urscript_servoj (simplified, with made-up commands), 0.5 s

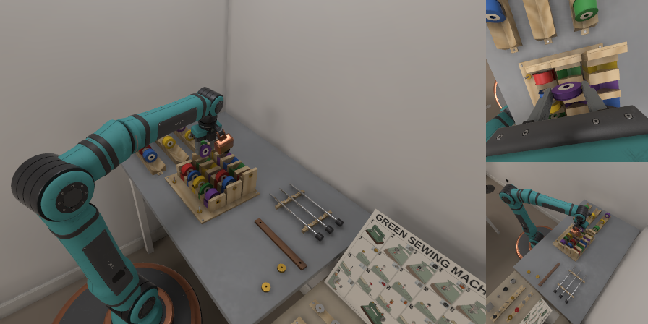R joints -44 -12 108 8 81 110, 383 359 144, -6 14 -99, 92 39 0, 55. Camera 246 -585 811, 24 76 -61, 96 -26 6
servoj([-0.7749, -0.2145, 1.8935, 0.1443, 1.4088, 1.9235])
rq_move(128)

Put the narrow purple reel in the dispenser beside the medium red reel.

servoj([-0.6273, -0.2367, 1.9526, 0.1400, 1.3946, 1.7739])
rq_move(151)
